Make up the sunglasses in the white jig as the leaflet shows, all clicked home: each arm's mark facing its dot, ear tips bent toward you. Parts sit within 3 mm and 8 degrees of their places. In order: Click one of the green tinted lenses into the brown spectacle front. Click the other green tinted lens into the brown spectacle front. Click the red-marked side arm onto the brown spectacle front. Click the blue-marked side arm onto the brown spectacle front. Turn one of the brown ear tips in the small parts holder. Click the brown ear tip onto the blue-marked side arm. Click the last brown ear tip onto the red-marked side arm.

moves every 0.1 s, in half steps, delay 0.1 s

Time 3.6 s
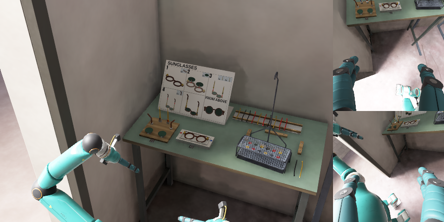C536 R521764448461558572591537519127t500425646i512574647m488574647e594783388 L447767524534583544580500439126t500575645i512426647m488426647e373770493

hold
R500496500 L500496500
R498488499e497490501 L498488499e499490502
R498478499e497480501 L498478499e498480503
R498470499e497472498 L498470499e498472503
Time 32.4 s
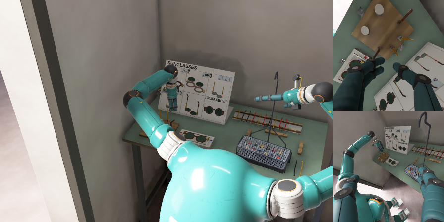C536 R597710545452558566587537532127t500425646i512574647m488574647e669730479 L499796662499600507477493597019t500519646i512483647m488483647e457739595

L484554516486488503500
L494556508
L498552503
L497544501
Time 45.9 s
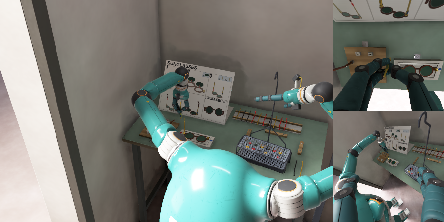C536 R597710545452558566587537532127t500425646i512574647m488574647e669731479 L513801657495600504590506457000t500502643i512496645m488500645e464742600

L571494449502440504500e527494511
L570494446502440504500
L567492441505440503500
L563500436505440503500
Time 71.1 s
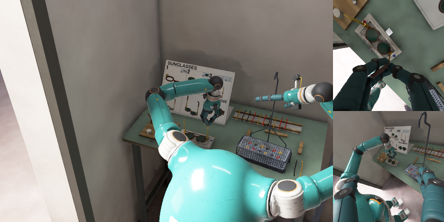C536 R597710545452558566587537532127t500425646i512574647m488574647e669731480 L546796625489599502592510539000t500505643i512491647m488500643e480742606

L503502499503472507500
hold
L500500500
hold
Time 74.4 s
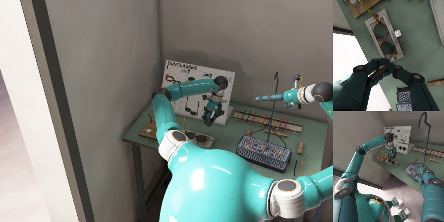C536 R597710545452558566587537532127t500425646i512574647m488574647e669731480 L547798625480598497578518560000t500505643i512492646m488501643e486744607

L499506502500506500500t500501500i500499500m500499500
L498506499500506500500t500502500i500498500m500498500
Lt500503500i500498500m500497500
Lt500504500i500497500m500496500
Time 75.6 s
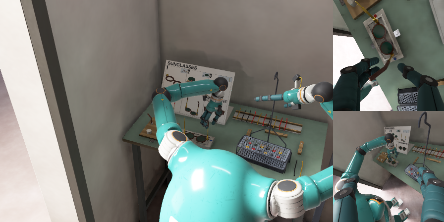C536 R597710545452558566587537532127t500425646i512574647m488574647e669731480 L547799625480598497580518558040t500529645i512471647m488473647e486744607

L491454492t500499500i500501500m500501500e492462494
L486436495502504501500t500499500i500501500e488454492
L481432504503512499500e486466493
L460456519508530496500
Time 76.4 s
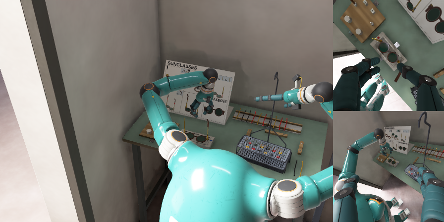C536 R597710545452558566587537532127t500425646i512574647m488574647e669731479 L533785631484598513595512530036t500527645i512474647m488474647e471734602

L421516541518560505500
L419516541513560509500
L415518543509560511500
L416520545504560512500
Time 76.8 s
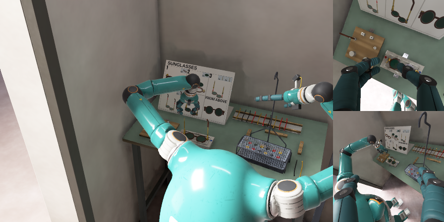C536 R597710545452558566587537532127t500425646i512574647m488574647e669731479 L516789640490594531598514486036t500527645i512474647m488474647e453730591

L416520545498560513500
L418520546493560514500
L417520547487562513500
L421522545482560512500
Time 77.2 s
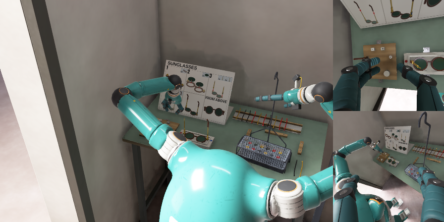C536 R597710545452558566587537532127t500425646i512574647m488574647e669731479 L501793649495594534584522450036t500527645i512474647m488474647e444727582

L422522544479558510500
L425522543478558507500
L427524542478558504500
L432536539481554504500
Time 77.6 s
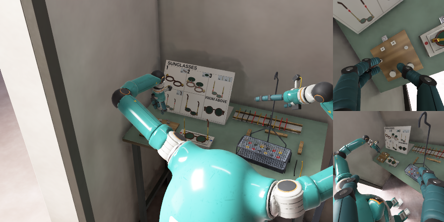C536 R597710545452558566587537532127t500425646i512574647m488574647e669731479 L481799660500598518547516413036t500527645i512474647m488474647e445729584

L443550534484546501500
L465558520490528500500
L486558507e513522513
L496552502e507512507
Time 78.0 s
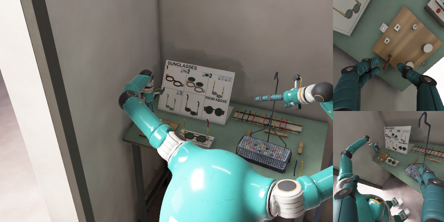C536 R597710545452558566587537532127t500425646i512574647m488574647e669731479 L470809666503600505517504402036t500527645i512474647m488474647e451737591

L501542503
L502526501
L500506500502500501500
hold
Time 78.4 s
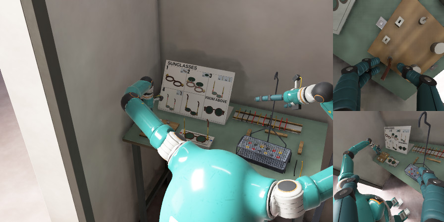C536 R597710545452558566587537532127t500425646i512574647m488574647e669731480 L469818667503600505517504401036t500527645i512474647m488474647e452740593

hold
L498504499499502502500t500496500i500504500m500504500
L498510496498502503500t500495500i500505500m500505500
L498512496498502503500t500495500i500505500m500505500
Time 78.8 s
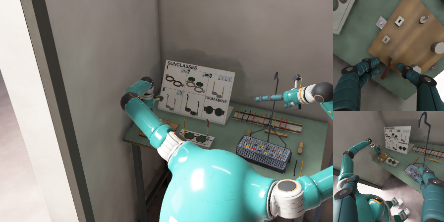C536 R597710545452558566587537532127t500425646i512574647m488574647e669731480 L469818666502600505516505401035t500526645i512474647m488474647e452740592

L499510497498504503500t500495500i500505500m500505500
Lt500495500i500505500m500505500
Lt500495500i500505500m500505500
L500500500t500495500i500505500m500505500
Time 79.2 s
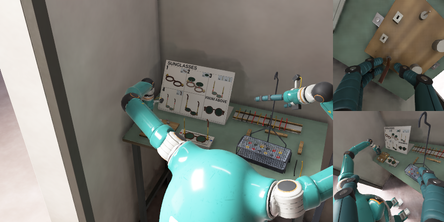C536 R597710545452558566587537532127t500425646i512574647m488574647e669731480 L469820666500600503514503401022t500520645i512481647m488481647e453741593

Lt500495500i500505500m500505500
Lt500495500i500505500m500505500
Lt500495500i500505500m500505500
Lt500495500i500505500m500505500
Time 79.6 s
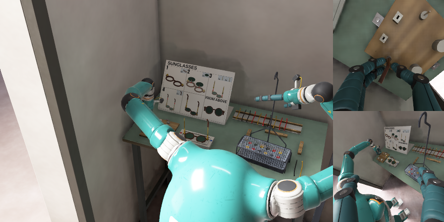C536 R597710545452558566587537532127t500425646i512574647m488574647e669731480 L469820666500600503514503401010t500514645i512486647m488487647e453741593

Lt500495500i500505500m500505500
Lt500495500i500505500m500505500
Lt500499500i500501500m500503500
Lt500496498i500505498m500502499
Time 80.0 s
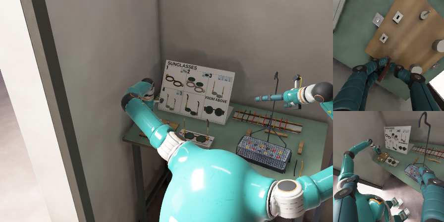C536 R597710545452558566587537532127t500425646i512574647m488574647e669731480 L469820666500600503514503401000t500509646i512490647m488492647e453741593

Lt500492495i500508496m500505497
Lt500489494i500511495m500507496
Lm500505497
L500496500t500491496i500511495m500504498
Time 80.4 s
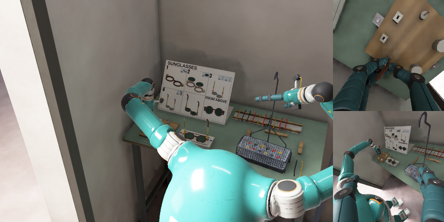C536 R597710545452558566587537532127t500425646i512574647m488574647e669731480 L469820666500600503514503401000t500507644i512491647m488497645e453741593

L500482500
L504464498500498500500
L513448492500486500500i500512495
L522440486497472501500
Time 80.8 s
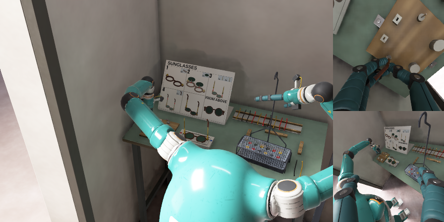C536 R597710545452558566587537532127t500425646i512574647m488574647e669731480 L469816666500600504514504401000t500506644i512491647m488497644e452739592

L536448479497458501500
L549462475497448501500
L552470473497444501500
L552472473497440501500
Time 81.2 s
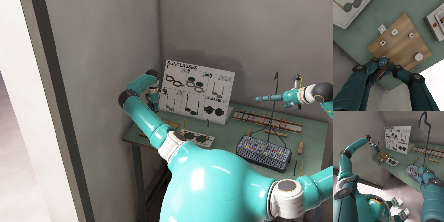C536 R597710545452558566587537532127t500425646i512574647m488574647e669731480 L476805661498600503542503409000t500506644i512491647m488497644e451734590

L551472472497440501500
L551472472497440501500
L552470473497440501500
L554470471497440501500
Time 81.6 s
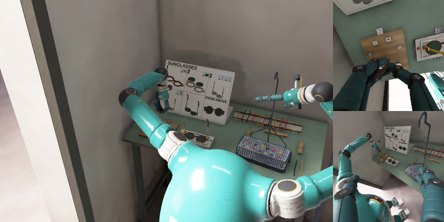C536 R597710545452558566587537532127t500425646i512574647m488574647e669731480 L487799655497600501577503436000t500506644i512491647m488497644e451732590

L554470471499442502500
L551472472498442503500
L552472473498440503500e517492511
L552472473499440502500
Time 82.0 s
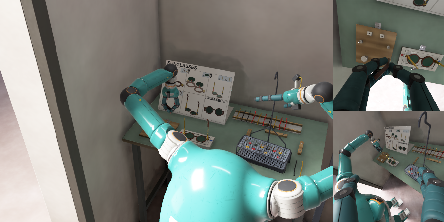C536 R597710545452558566587537532127t500425646i512574647m488574647e669731480 L499792649496600499597504476000t500506644i512491647m488497644e453732591

L554470471499440502500
L551474472498442503500
L550480473499444504500
L546492476499446504500
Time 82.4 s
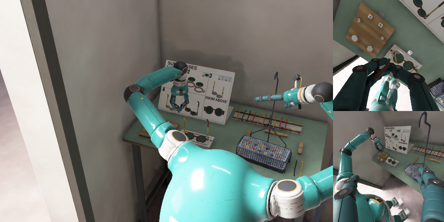C536 R597710545452558566587537532127t500425646i512574647m488574647e669731480 L510786643495600497598506520000t500506644i512491647m488497644e457730594

L531514483499464502500
L513530495500484500500
L503524499t500492497i500513494
hold
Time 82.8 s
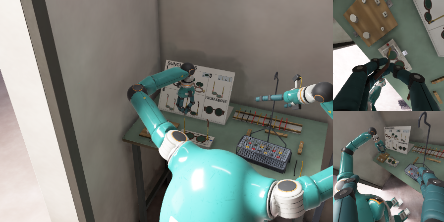C536 R597710545452558566587537532127t500425646i512574647m488574647e669731480 L517788639494600496589507546000t500506644i512491647m488497644e460732596

L500500500500500500500
hold
L500502500499498502500
L498512499498488506500
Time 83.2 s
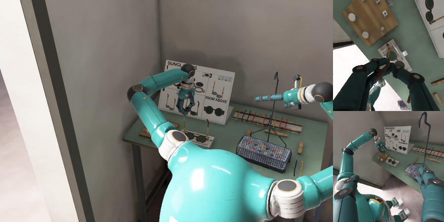C536 R597710545452558566587537532127t500425646i512574647m488574647e669731480 L517789639494600496589507546000t500506645i512491647m488497644e460732596

L498522499498480511500
L500518500497486508500
hold
hold
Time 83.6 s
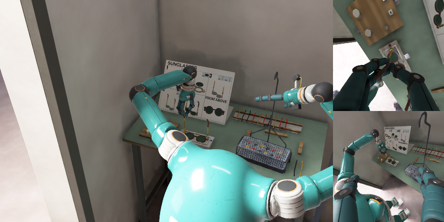C536 R597710545452558566587537532127t500425646i512574647m488574647e669731480 L517792639489599494583512554000t500506645i512491647m488497644e462733597

hold
hold
L500502500
L500506500
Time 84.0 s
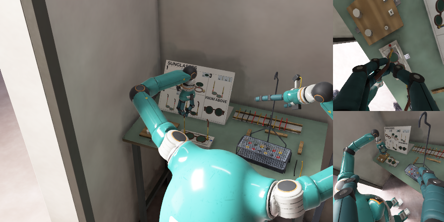C536 R597710545452558566587537532127t500425646i512574647m488574647e669731480 L517792639489599494583512554000t500506645i512491647m488497644e462733597

L500510500
L500512500
L500514500
L500516500
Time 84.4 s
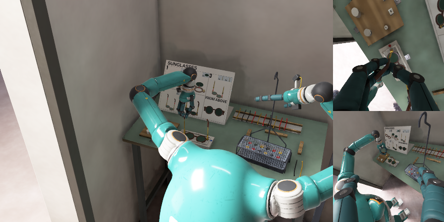C536 R597710545452558566587537532127t500425646i512574647m488574647e669731480 L517794639489599494583512554000t500506645i512491647m488497644e462734598

L500516500
hold
hold
hold
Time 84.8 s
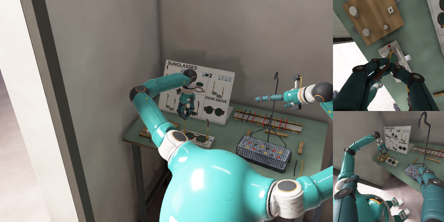C536 R597710545452558566587537532127t500425646i512574647m488574647e669731479 L517796639489599494583512554000t500506645i512491646m488497644e462734598

hold
L498506499501496498500t500485492i500518491m500509496
L500510500t500478487i500524487m500515492
L500512500501498498500t500477486
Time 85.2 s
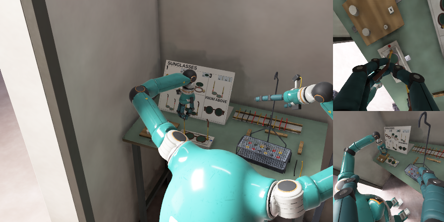C536 R597710545452558566587537532127t500425646i512574647m488574647e669731480 L517797639490599494582511556000t500506644i512491646m488499644e462734598

L500514500500498500500t500478487i500525487
L500516500i500525486
L500520500
L498522499
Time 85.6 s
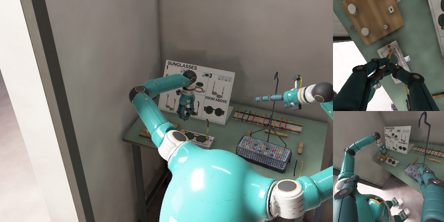C536 R597710544452558566587537532127t500425646i512574647m488574647e669731479 L517798639490599495582511556000t500505644i512491646m488500643e462735597

L498520499
hold
hold
L500510500
L500502500
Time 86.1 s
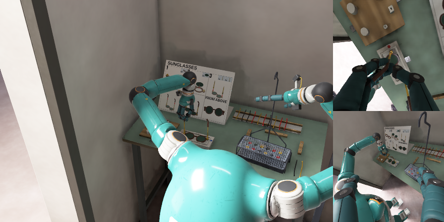C536 R597710544452558566587537532127t500425646i512574647m488574647e669731479 L517799639490599495582511557000t500505644i512491646m488500643e462735598

L500498500
L498494499
L498494499
hold
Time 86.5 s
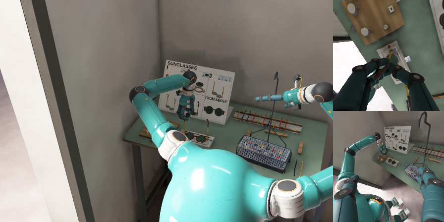C536 R597710545452558566587537532127t500425646i512574647m488574647e669731480 L517798639490599494582512556000t500505644i512491646m488501643e462735598

hold
hold
L503504502
L504508505498504499500t500484492i500519491m500510495
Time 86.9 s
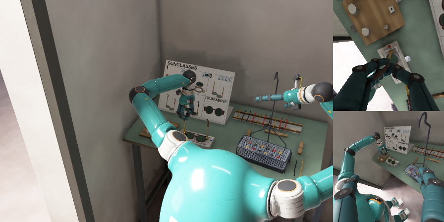C536 R597710545452558566587537532127t500425646i512574647m488574647e669731480 L517798639490599494582511556000t500505644i512491646m488501643e462735597

L502508504498506499500t500494497i500507497m500503498
L500504500500508500500t500501500i500499500m500499500
Lt500502500i500498500m500498500
Lt500503500i500498500m500497500
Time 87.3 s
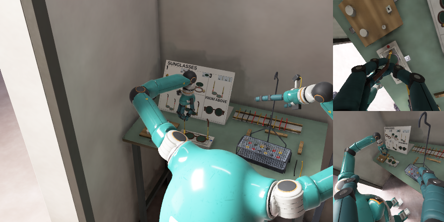C536 R597710545452558566587537532127t500425646i512574647m488574647e669731479 L517799639490599494584511553000t500507644i512489646m488499644e462735598

L500504500t500504500i500497500m500496500
Lt500513501i500488500m500484502
Lt500520501i500481500m500477503
Li500486500m500479503
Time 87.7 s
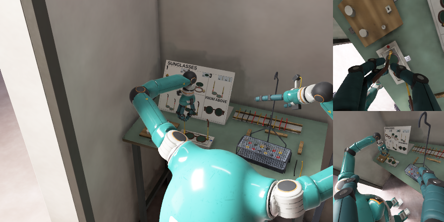C536 R597710545452558566587537532127t500425646i512574647m488574647e669731480 L517799639490599494584511552013t500516645i512482646m488489645e462735598

Li500493500m500487501
Lt500504500
L500498500t500504500i500498500m500495500
L496482495t500510500i500490500m500489500
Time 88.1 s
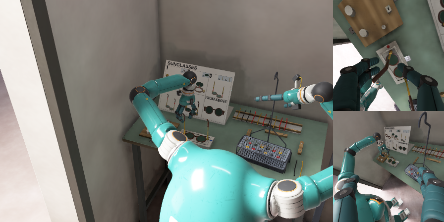C536 R597710545452558566587537532127t500425646i512574647m488574647e669731480 L517799639490599494584511552039t500529645i512472647m488473646e462735598

L492460490e491480492
L494442491i500493500e494474491
L497434493503502499500t500503500
L497426483509502497500
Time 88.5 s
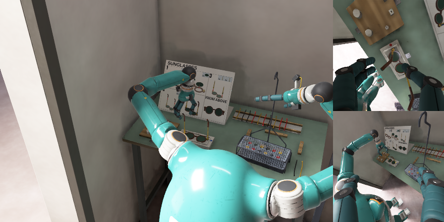C536 R597710545452558566587537532127t500425646i512574647m488574647e669731480 L516792638490599494584511552058t500538645i512463647m488463646e461732596

L494428467516500494500
L490434444528500490500
L487442426540502488500
L487450416542502488500
